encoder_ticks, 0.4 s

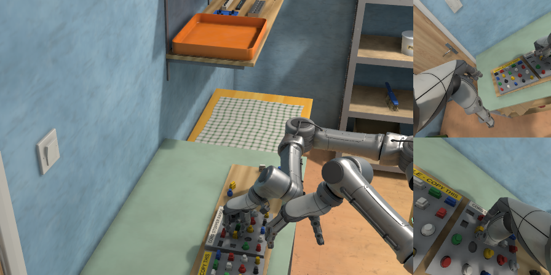R joints 83 40 -74 108 55 -94 100, 680 -50 42, -3 1 -100, 96 -28 -3, 2, tips 17 39 134, 17 66 135, 7 48 68, -11 46 61. L joints 105 82 -67 106 -88 85 -131, 549 247 278, 0 0 -100, -100 0 0, 104, tips 9 10 133, 25 -112 135, 6 -113 135, -11 -113 131. Torso joints 501. Base. Camera 751 1284 1164, 2 -86 -50, -100 -2 1
2990,2502,1211,3274,2672,978,3186,2,17,39,134,17,66,135,7,48,68,-11,46,61,3240,2983,1284,3256,1042,3019,561,104,9,10,133,25,-112,135,6,-113,135,-11,-113,131,501,0,0,2048

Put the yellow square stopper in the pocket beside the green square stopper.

2989,2501,1210,3273,2671,979,3186,4,17,38,134,17,67,135,7,48,68,-11,45,61,3240,2983,1284,3255,1042,3019,561,104,9,10,133,25,-112,135,6,-113,135,-11,-113,131,501,0,0,2048
